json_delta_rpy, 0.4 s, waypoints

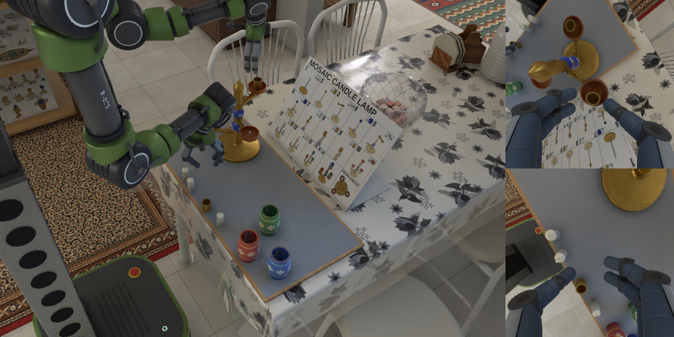R 395 -40 894, 17 3 -99, 93 -33 15, 37, tips 0 -27 145, 12 27 146, -12 26 147. L 651 111 1052, -11 -12 -99, 68 72 -16, 35, tips 0 27 145, 12 -25 147, -12 -26 147. Base. Camera -51 -923 1892, 40 57 -72, 84 -54 3

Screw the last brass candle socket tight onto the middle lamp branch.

{"right": {"position": {"x": -1.2, "y": -2.2, "z": -7.8}, "rotation": {"roll": -2.1, "pitch": -4.2, "yaw": 33.2}, "thumb": {"thumb_x": 0.0, "thumb_y": 0.1, "thumb_z": -0.2}, "index": {"index_x": 0.0, "index_y": 0.6, "index_z": -0.3}, "middle": {"middle_x": 0.0, "middle_y": 0.1, "middle_z": 0.0}}, "left": {"position": {"x": -30.3, "y": 14.5, "z": 4.2}, "rotation": {"roll": -1.4, "pitch": -1.1, "yaw": 33.3}, "thumb": {"thumb_x": 0.0, "thumb_y": 0.6, "thumb_z": -0.1}, "index": {"index_x": 0.0, "index_y": -0.4, "index_z": 0.1}, "middle": {"middle_x": 0.0, "middle_y": 0.1, "middle_z": 0.2}}, "base": {"forward": 0.0, "left": -0.1, "turn_left": 0.0}}
